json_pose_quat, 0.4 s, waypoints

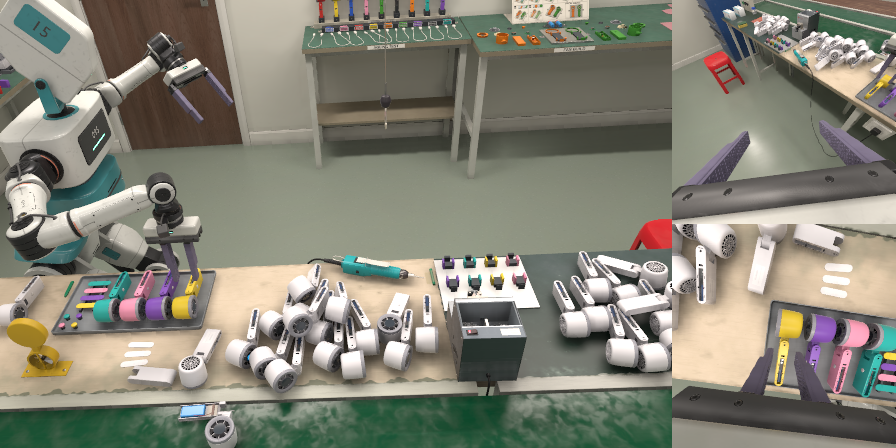R 476 -439 841, 0 -8 -100, -100 1 0, 40. L 494 112 1043, 59 -38 -71, -54 -84 0, 128. Base. Camera 918 -1434 1752, -3 79 -61, 100 -1 -6
{"right": {"position": [0.476, -0.439, 0.841], "rotation": [0.027, 0.703, -0.710, 0.026], "gripper": 0.040}, "left": {"position": [0.494, 0.112, 1.043], "rotation": [0.109, 0.887, -0.262, 0.365], "gripper": 0.128}, "base": [0.000, 0.000, 0.000]}

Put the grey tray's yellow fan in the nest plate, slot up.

{"right": {"position": [0.477, -0.439, 0.792], "rotation": [0.027, 0.703, -0.710, 0.030]}}
